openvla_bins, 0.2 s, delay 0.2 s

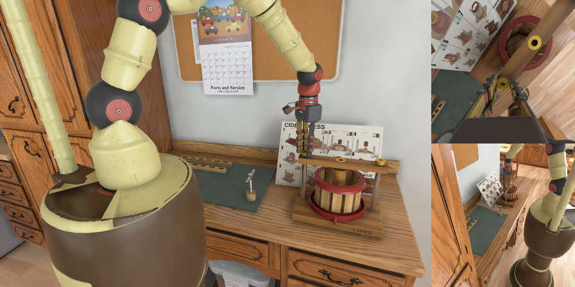R 337 21 992, 9 92 39, 27 36 -89, 30. Base. Camera 699, -9 -92 -39

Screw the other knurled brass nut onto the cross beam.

128 128 128 128 128 128 86 128 128 128
